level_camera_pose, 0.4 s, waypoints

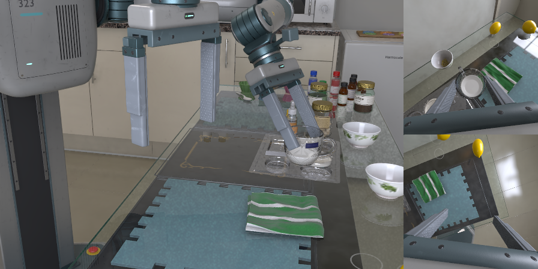R -34 206 612, 0 100 0, -65 0 -76, 128. L 212 321 867, 41 82 -39, -69 0 -72, 77. Camera 1189, 0 34 94, 100 -1 0
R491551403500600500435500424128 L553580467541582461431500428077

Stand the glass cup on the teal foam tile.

L543586444541582460431500428067
